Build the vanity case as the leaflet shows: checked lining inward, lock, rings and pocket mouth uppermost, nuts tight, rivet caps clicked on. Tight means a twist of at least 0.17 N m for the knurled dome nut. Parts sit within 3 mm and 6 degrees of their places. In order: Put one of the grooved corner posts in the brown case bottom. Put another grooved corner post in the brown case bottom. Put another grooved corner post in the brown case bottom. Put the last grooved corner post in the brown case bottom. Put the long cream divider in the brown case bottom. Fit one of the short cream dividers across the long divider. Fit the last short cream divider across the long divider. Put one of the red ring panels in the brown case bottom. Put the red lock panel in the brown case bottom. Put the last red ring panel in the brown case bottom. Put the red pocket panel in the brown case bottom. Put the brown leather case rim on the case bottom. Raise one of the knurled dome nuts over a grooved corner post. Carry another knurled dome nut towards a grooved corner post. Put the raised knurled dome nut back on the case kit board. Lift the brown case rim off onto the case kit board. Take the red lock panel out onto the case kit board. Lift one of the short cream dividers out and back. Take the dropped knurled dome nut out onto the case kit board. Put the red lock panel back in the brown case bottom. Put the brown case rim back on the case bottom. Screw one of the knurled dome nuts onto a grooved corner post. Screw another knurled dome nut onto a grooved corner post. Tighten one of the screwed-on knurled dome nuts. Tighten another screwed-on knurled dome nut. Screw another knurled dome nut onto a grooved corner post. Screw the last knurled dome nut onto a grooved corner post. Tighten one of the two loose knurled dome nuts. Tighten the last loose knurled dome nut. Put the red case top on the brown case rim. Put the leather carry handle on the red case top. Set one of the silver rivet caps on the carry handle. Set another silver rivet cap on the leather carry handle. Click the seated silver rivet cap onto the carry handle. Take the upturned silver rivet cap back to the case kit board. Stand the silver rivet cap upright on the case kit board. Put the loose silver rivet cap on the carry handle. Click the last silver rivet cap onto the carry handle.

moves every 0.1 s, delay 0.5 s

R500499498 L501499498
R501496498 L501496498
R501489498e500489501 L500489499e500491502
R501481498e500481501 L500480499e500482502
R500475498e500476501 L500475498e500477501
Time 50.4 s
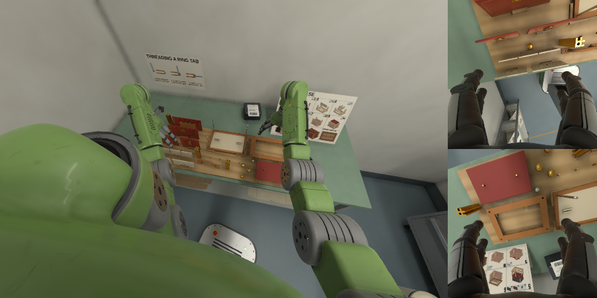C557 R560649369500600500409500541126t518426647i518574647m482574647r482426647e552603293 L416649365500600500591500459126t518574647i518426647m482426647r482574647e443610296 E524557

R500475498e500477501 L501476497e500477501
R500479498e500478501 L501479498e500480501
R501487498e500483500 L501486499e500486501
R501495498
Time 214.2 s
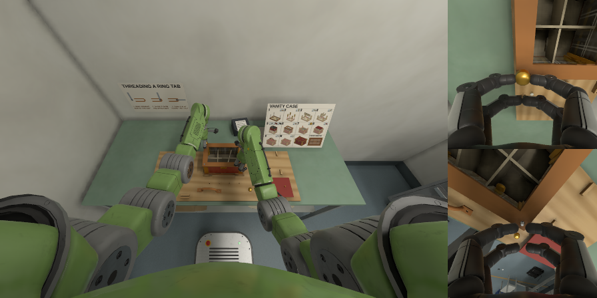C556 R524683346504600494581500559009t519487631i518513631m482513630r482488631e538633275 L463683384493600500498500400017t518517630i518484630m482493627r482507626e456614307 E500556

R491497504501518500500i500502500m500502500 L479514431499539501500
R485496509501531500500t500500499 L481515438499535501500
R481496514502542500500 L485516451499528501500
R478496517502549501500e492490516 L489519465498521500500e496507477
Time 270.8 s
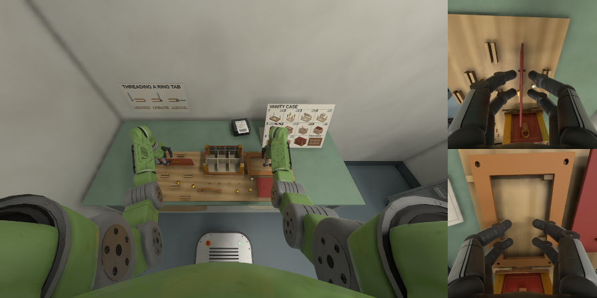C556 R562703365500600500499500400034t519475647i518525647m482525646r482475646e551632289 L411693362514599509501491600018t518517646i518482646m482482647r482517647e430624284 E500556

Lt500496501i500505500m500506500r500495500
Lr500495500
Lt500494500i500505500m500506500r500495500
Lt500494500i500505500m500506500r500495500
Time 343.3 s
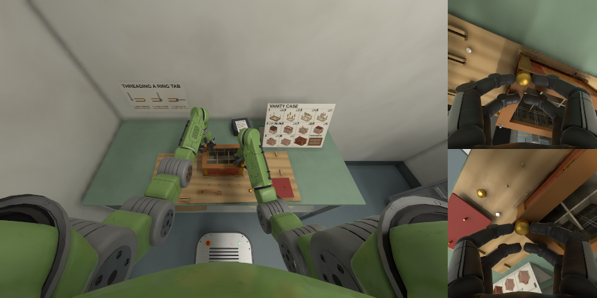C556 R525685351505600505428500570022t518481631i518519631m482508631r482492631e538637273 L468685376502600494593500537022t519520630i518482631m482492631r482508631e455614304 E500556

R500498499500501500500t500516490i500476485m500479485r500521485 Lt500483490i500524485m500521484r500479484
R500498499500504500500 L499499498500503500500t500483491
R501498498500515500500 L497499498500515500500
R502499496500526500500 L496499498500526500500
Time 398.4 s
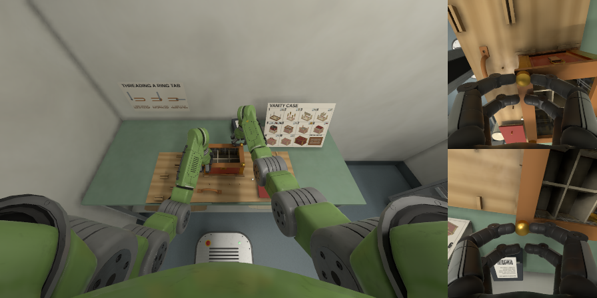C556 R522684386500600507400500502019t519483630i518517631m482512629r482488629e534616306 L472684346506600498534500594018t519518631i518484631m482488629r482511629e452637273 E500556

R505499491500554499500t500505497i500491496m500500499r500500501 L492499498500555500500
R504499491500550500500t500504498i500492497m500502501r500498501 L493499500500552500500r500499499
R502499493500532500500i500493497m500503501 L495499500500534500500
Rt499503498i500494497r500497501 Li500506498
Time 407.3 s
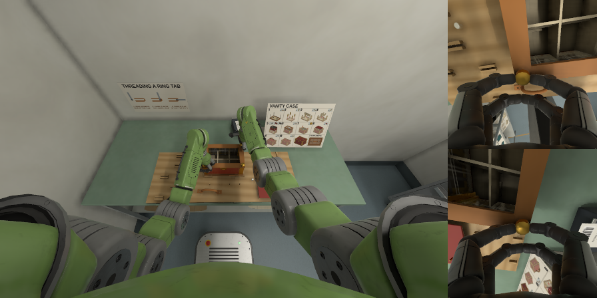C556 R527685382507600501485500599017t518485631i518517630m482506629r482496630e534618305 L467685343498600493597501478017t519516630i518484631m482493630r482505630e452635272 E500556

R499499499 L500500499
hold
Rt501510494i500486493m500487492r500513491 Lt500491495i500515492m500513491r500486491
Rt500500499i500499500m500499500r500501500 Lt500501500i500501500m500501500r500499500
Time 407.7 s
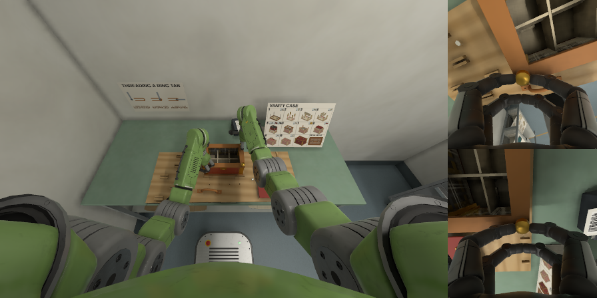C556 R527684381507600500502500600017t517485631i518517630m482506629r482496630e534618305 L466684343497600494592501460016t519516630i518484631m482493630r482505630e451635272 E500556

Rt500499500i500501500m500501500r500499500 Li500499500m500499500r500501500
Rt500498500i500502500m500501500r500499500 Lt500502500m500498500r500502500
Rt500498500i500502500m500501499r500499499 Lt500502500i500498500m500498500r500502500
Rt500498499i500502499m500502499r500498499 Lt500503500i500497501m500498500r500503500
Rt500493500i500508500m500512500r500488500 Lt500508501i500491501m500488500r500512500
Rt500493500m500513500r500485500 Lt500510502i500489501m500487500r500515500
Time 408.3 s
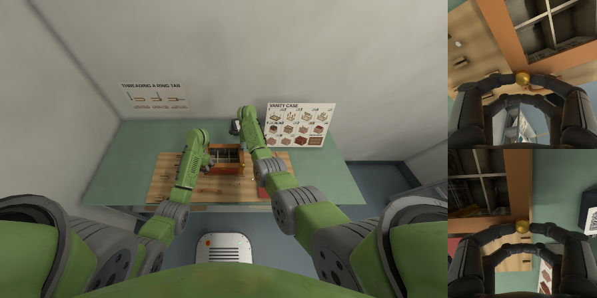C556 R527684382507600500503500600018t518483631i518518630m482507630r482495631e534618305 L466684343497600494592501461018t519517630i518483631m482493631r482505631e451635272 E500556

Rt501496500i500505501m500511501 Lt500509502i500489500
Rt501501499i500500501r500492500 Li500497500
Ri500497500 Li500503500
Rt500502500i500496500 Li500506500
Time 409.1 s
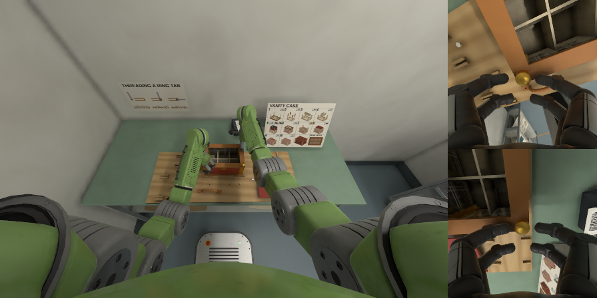C556 R527684382507600500503500600033t519476630i518526631m482521630r482479630e534617305 L466684343497600494592501460039t519527631i518472631m482478631r482522631e452635272 E500556

Lt500499501
hold
Lt500499501
hold
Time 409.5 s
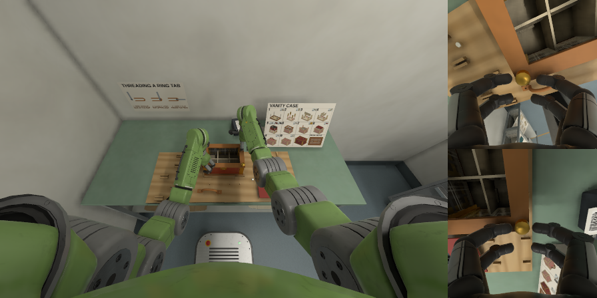C556 R527684381507600500503500600029t518478631i518522631m482522630r482478630e534617305 L466684343497600494592500460034t518527631i518477631m482478631r482522631e452635272 E500556

Lt500499501
R500499499500499500500 L499500499499499500500
R500498500500496500500 L500500499499496500500t500498500
R500497502500483500500 L502499498500483500500
R499496503501469500500 L504498498500468500500
R498499504500461500500 L506499499500461500500
R498502504500462500500 L506501499500462501500
R499501502500476500500 L504501499500476501500t500498500
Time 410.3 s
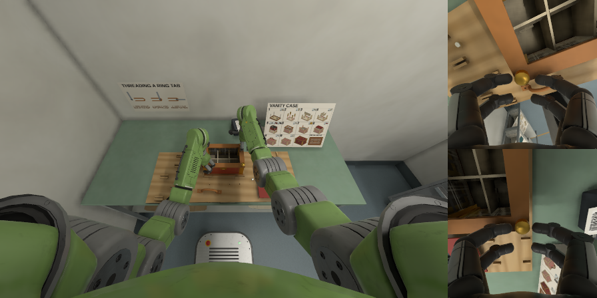C556 R527684382507600500502500600029t518478631i518522631m482522630r482478630e534617305 L466684343497600493592500461032t518525631i518477631m482478631r482522631e452634273 E500556

R500500499500491500500t500503500i500497500m500497500r500502500 L501500499500491500500t500497500i500503500m500503500r500497500
Rt500505500i500495500m500495500r500505500 Lt500495501i500505500m500505500r500495500
Ri500495500 Lt500496500i500505500m500505500r500495500
Rt500503500i500495500m500495500r500505500 Lt500501500i500505500m500505500r500495500
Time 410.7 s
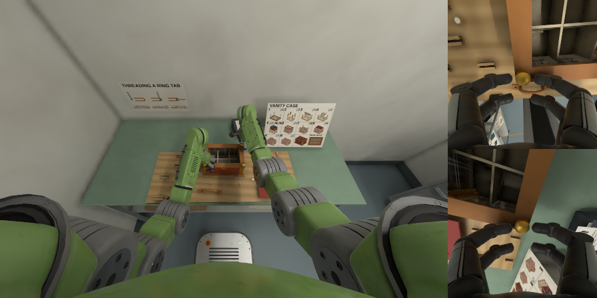C556 R526684383507600502464500593029t518478631i518522631m482522630r482478630e534617305 L468684343500600493600500498031t518524631i518477631m482478631r482522631e452635273 E500556

Rt500499500i500500499m500495500r500505500 Li500505500m500505500r500495500
Rt500498500i500500499m500495500r500505500 Li500500499m500505500r500495500
Rm500495500r500505500 Li500499500m500505500r500495500
Rm500495500r500505500 Lm500505500r500494500
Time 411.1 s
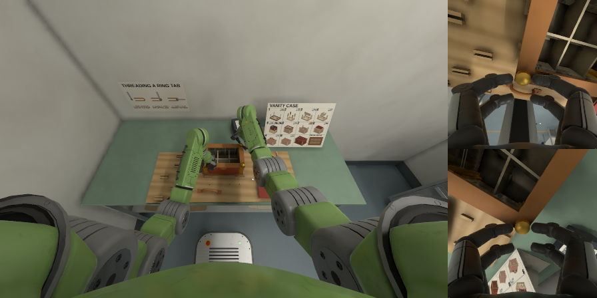C556 R526684384506600504445500583022t518481631i518519631m482519630r482480630e534617305 L469684343501600493598500520025t518521631i518480631m482481631r482519631e452636273 E500556

Rm500495500r500505500 Lm500505500r500494500
Rm500495500r500505500 Lm500505500r500494500
Rm500495500r500505500 Lm500505500r500495500
Rm500495500r500505500 Lt500495499i500505498m500505497r500495497
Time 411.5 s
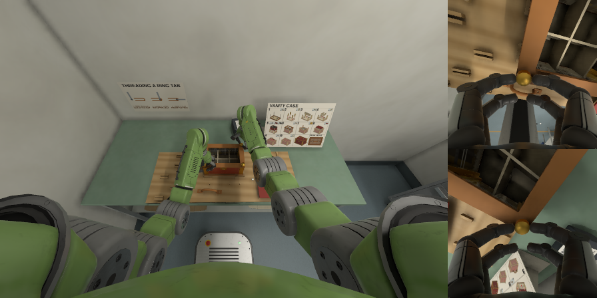C556 R526684384506600504445500584022t518481631i518519631m482514631r482486630e535617305 L469685343501600493598500520022t518522630i518483631m482486631r482514631e452636273 E500556

Rt500505498i500495498m500496497r500504498 Lt500487495i500515492m500514490r500486490
Rt500512494i500485492m500487490r500512491 Lt500481491i500524485m500521483r500478482
Rt500517490i500477486m500480483r500520483 Lt500482491i500525484m500523482r500477482
Rt500517490i500476484m500478482r500522482 Li500526484m500523483
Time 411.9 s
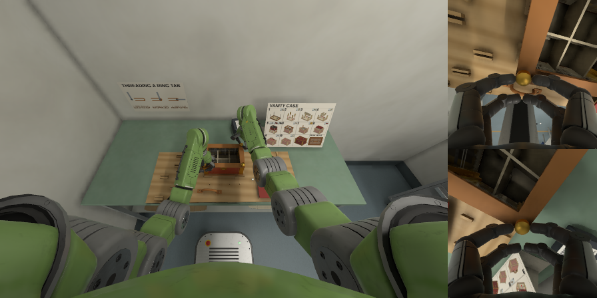C556 R526684384506600504445500584023t518480631i518519631m482509631r482491630e534617305 L469685343501600493598500520023t518521630i518482631m482491631r482508631e452636272 E500556

Rt500517490i500475484m500477482r500523482 L500499499i500526483
R500498499500501500500i500474484m500478484r500522484 L500499499500501500500t501483490r500477482
R500499499500503500500 L500500499500503500500
R500499498500507500500 L499500499500507500500
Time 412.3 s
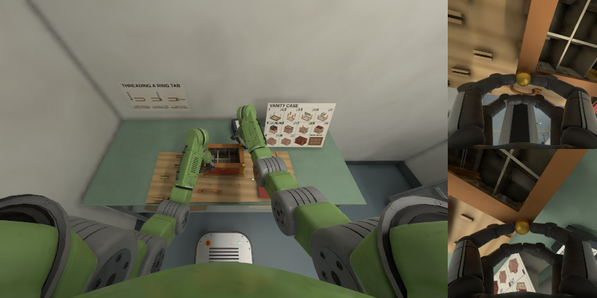C556 R526684384506600504445500584018t518484630i518517630m482506629r482494629e534617305 L469685343501600493598500520017t518517629i518484630m482494629r482504629e452636272 E500556

R501499497501512500500 L498500499500511500500
R501499497500515500500 L497500499500515500500
R501499497500516500500 L497500500500516500500
R501499497500517500500 L497500500500517500500
R501499497500517500500 L497500499500517500500
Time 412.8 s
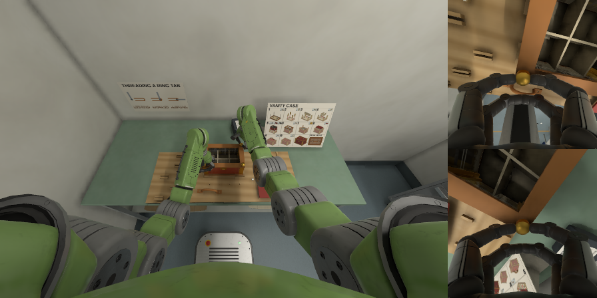C556 R526684384506600503447500585017t518484630i518517630m482505629r482495629e534617306 L469685343501600493598500518016t519517630i518484630m482495629r482505629e452636273 E500556

R502499497500517500500 L497500499500517500500
R502499497500517500500 L497500499500518500500
R502499496500517500500 L497500499500518500500
R502499496500516500500 L498500499500516500500
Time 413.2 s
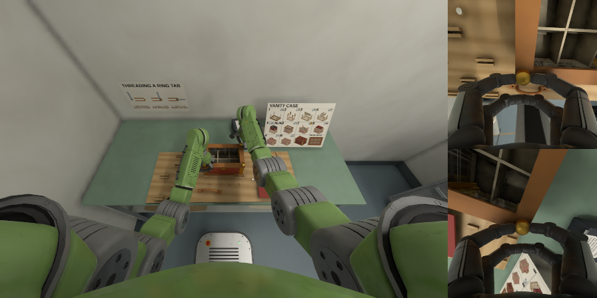C556 R526684383507600502464500593017t518484630i518517630m482505629r482494629e534617305 L468684343500600493600500499017t520517630i518484631m482495629r482505629e452635273 E500556

R503499497500511500500 L499500499500510500500
R503499498
hold
hold
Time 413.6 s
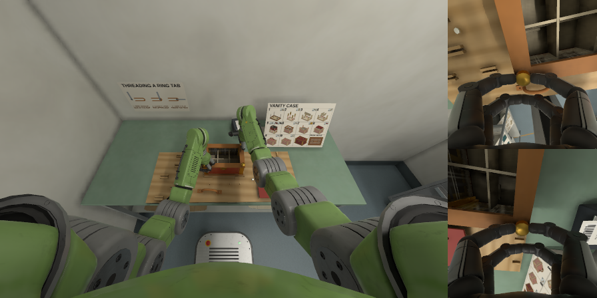C556 R526684382507600501490500600016t518484630i518516630m482505629r482494629e534618305 L467684343498600493596500471017t520517630i518484631m482495629r482505629e452634272 E500556

R501499498500500500500 Lt498482489i501526483
Li502526483
Li502526483
Li502526483
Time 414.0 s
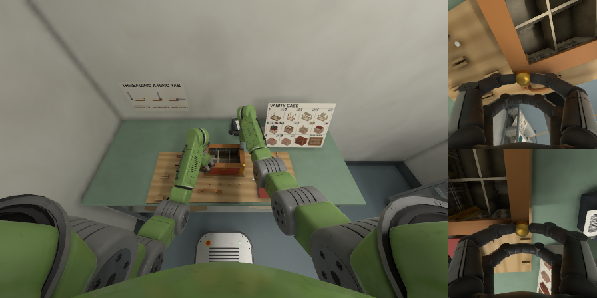C556 R526684381507600500502500600017t518484631i518517630m482505629r482494629e535618305 L466684343497600493592500461016t520517630i518484631m482495629r482505629e452634272 E500556

R500499498500500500500 Li502526482
Lt501483489i502526482
Lm500522483
Rm500479483r500521483 Li500526483r500478482
R500499499500500500500t500517488m500480483 Lm500521483r500479482
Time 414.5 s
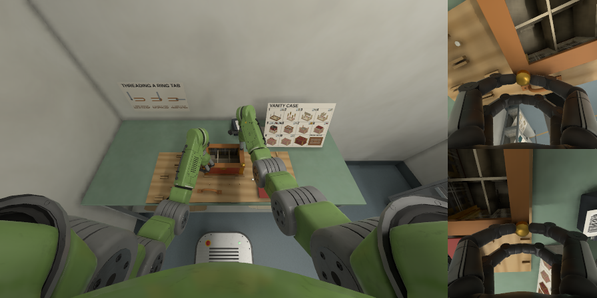C556 R526684381507600500501500600017t518484631i518517630m482505629r482494629e534618305 L466684343497600493592500461016t518517630i518484631m482495629r482505629e452634272 E500556

Rr500520483 Lm500520483
Rm500481483 Lr500480482
Rr500519483 Lm500519483
Rt501515491i500479487m500486487r500515487 Lt499486491i500522487m500515487r500485486
R502499498500501500500t500506497i500491496m500497496r500503496 Lt500494497i500509496m500503496r500496496
R504499499t500499500i500500501m500505501r500495501 Lt500501500i500501500m500495501r500505501
R504499499500502500500i500501500m500506501r500493501 Li500499500m500494501r500506501
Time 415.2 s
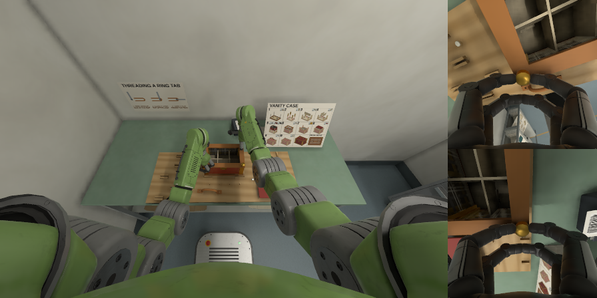C556 R526684382507600500501500600017t518484631i518517630m482505628r482494629e534618305 L466684343497600493592500460016t519517630i518484631m482494629r482505629e452634272 E500556

Rt500498500i500502500m500506502r500493502 Lt500502500i500498500m500494501r500507501
Rt500498500i500502500r500496501 L500500499t500502500i500498500
Rt500495500i500505500m500506501r500495501 Lt500505500i500495500m500494501r500506501
Rt500490499i500511499m500515501r500486501 Lt500511500i500488500m500486501r500515501
Rt501493499i500509499 Lt500512501i500487500m500487501
Rt501498500i500504500 Lt500510502i500491500m500490501
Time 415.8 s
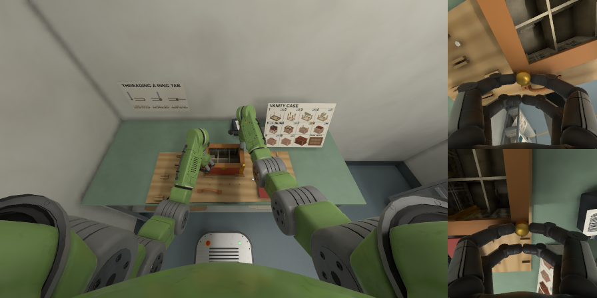C556 R527684382507600500503500600020t518482631i518518631m482509628r482490629e535618305 L466684343497600493592500461019t519518631i518483631m482490629r482509629e452634272 E500556

Ri500499500r500496500 Lt499506502i500499500r500504500
Ri500497500 Li500504500m500499501
Rt500501500m500500501 Lt499502501i500505500
Rr500501500 Lt499500500r500499500
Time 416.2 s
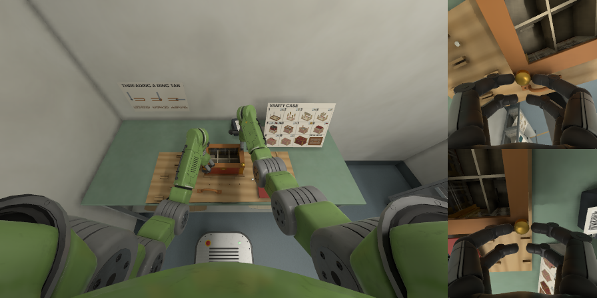C556 R527684382507600500503500600034t518475631i518525631m482519630r482481630e534618305 L466684343497600493592500460033t519525630i518476631m482481630r482519630e452634272 E500556

Lt500499500
Rm500499500 Lt500498500m500501500
hold
Lt500498500
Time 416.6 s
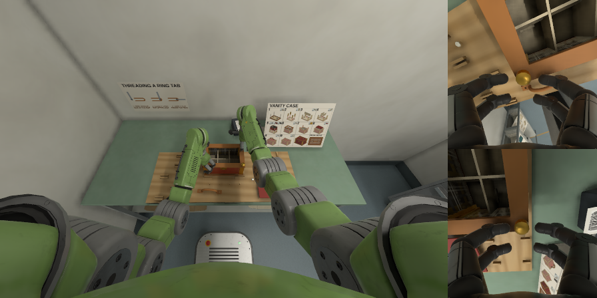C556 R527684382507600500503500600035t519475631i518526631m482526630r482474630e534618305 L466684343497600493592500460043t518532631i518473630m482474631r482526630e452634272 E500556

Lt500498501
Lt500498501
Lt501498501
hold
Lt501498500
R500498499 L500499499t500499500
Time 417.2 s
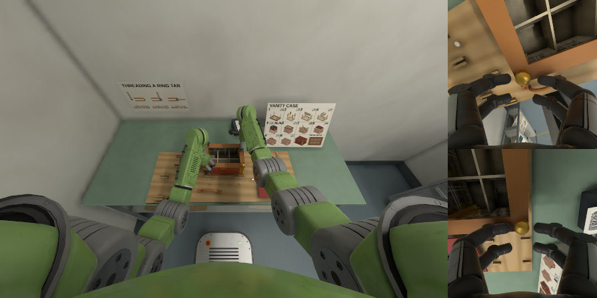C556 R527684382507600500503500600034t519475631i518525630m482525631r482475630e534618305 L466684343497600493592500460038t518529630i518475630m482475631r482525630e452634272 E500556

R500497499 L500498499
R500492498 L501487498501497500500
R500485497t500497500i500503500m500502500r500498500e500500501 L501476496501493500500t500499500e500487500
R504479493t500492501i500508502m500508501r500492502e500501501 L502480492500485500500t500498500e500486497
R508477487500499501500t500489506i500514509m500513509r500487509 L504493488500476500500t500497500i500502500m500502500r500498500
R516488478t500486513i500513514m500513514r500487514 L505503486501469500500t500498499i500502499m500503499
R523501470t500485514i500517513m500517513r500483513 L505508484501465500500t500495497i500508497m500509496r500492497
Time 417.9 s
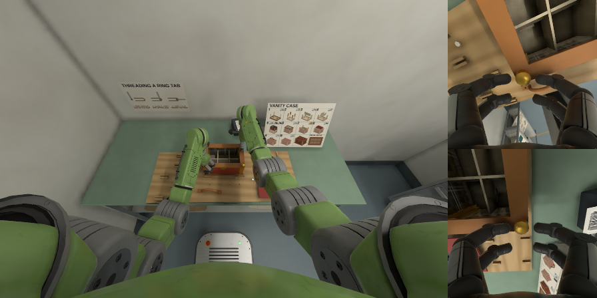C556 R527683382507600500503500600034t519475631i518525630m482525631r482475630e534618305 L466684343497600493592500461035t519527631i518475630m482475631r482525630e452634272 E500556

R526511466499500501500t500484509i500518508m500518508r500482508 L505510484501464500500t499500500i500501500m500501500r500500501
R526514465t500483503i500519503m500520503r500480503 L505510484501465500500t500497499i500506498m500506498r500494498
R525514466499499501500t500479501i500519501m500520501r500481501 L505510485501467501500t500501502i500498502m500497502r500502502
R525514466t500481500i500519500m500519500r500481500 L505510486501468501500t500500501
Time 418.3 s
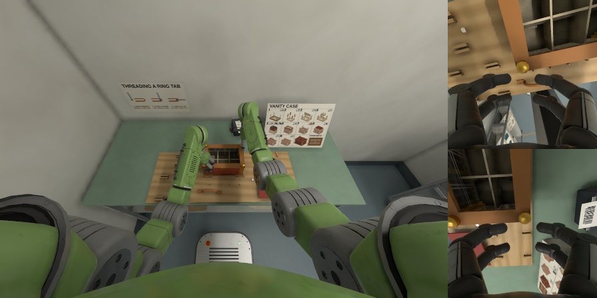C556 R529676378506600501502499600052t519466634i518535636m482534636r482466636e537623300 L467679340499600494599500487032t519524631i518476630m482476631r482524630e451633268 E500556

R525515466499500501500t500488501i500514500m500513500r500486500 L505512486501467501500
R525515466500500501500m500507500 L505515485501465500500
R524515466500499501500t500496500 L505517485501467501500
R524515466 L504518486501469501500
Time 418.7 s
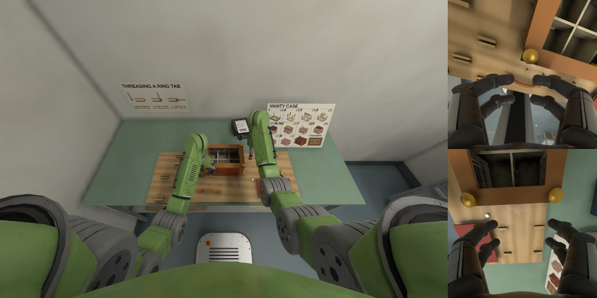C556 R539680364505600501502499600094t519446647i518556647m482556647r482444647e542632286 L469683333502600496593500538025t518522630i518481629m482481629r482520629e450637262 E500556

R525515466499499501500 L505522485501467501500
R524514466 L505525484500464501500
R523514468 L504521486500469501500
R523514469500500501500 L503514490501478500500
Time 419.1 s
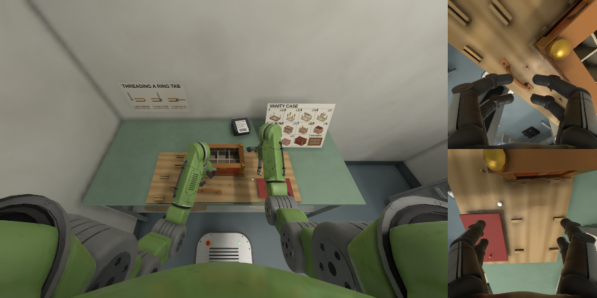C556 R550687350503600501501499600126t519430648i518573647m482573647r482427646e546639272 L471689328502600498563500577027t518522631i518479631m482478630r482522631e449641255 E500556

R520512473 L501507495501489500500
R516509478
R511506484
R507504489
